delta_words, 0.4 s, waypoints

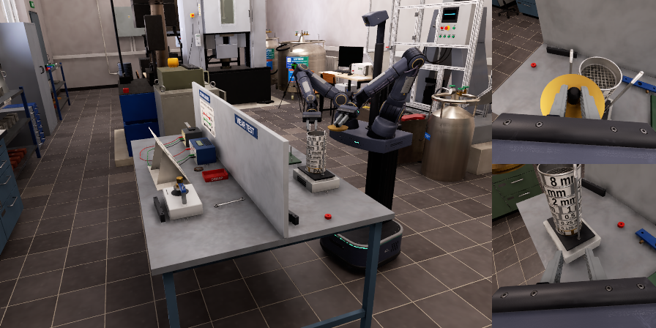R 373 598 2096, -12 57 -81, -99 0 15, 35. L 472 509 1872, -66 53 -53, -62 1 79, 20. Base. Camera 848, -1 36 93, 100 4 0

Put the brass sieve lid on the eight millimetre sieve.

R near 1 cw 1 L left 82 up 1 away 1 cw 7 close 20 B500499500
